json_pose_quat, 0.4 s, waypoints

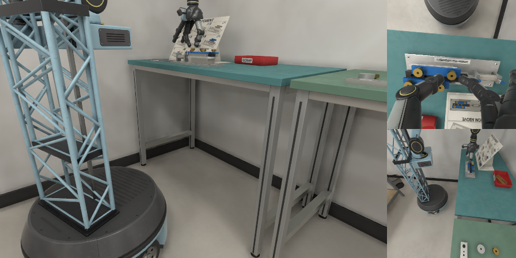R 590 -141 965, 0 -1 -100, 29 96 -1, 33, tips 0 -29 175, 30 125 157, 0 27 178, -30 125 157. Base. Camera -510 -825 951, 80 49 -35, 53 -85 1
{"arm": {"position": [0.590, -0.141, 0.965], "rotation": [0.000, -0.147, -0.989, 0.004], "gripper": 0.033, "thumb": [0.000, -0.029, 0.175], "index": [0.030, 0.125, 0.157], "middle": [0.000, 0.027, 0.178], "ring": [-0.030, 0.125, 0.157]}, "base": [0.000, 0.000, 0.000]}

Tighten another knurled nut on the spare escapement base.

{"arm": {"position": [0.590, -0.139, 0.950], "rotation": [0.003, -0.142, -0.990, 0.001], "gripper": 0.022, "thumb": [0.000, -0.024, 0.174], "index": [0.030, 0.123, 0.159], "middle": [0.000, 0.016, 0.175], "ring": [-0.030, 0.123, 0.158]}}
